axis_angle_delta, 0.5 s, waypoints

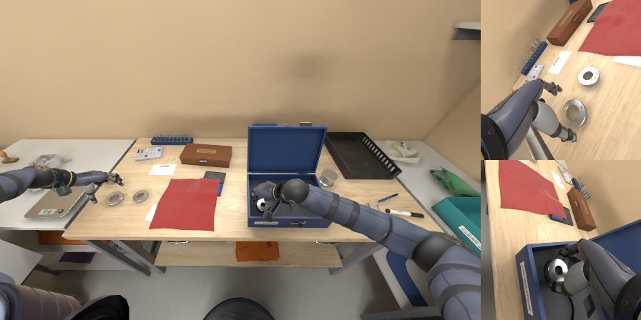R 490 -16 965, 9 -7 -99, 58 81 0, 44, tips 15 14 124, 24 73 126, 6 74 125, -10 43 56, -22 42 51. L 438 648 964, 0 0 -100, -94 35 0, 94, tips 15 7 124, 24 -101 126, 6 -101 126, -10 -40 66, -22 -39 59. Base. Head 10 43. Camera 132 14 1541, 72 12 -69, 17 -99 0

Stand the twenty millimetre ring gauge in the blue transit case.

right position: -0.2 0.2 -0.7; rotation: 0.58 0.82 0.00 4.7; gripper: 2.9; thumb: 0.2 2.3 -0.4; index: -0.1 -1.4 -0.3; middle: 0.0 -1.0 -0.3; ring: 0.0 -0.1 0.0; little: 0.0 0.0 0.0
left position: 0.0 0.0 0.0; gripper: 9.3; thumb: 0.0 0.0 0.0; index: 0.0 0.0 0.0; middle: 0.0 0.0 0.0; ring: 0.0 0.0 0.0; little: 0.0 0.0 0.1
base: 0.0 0.0 0.0
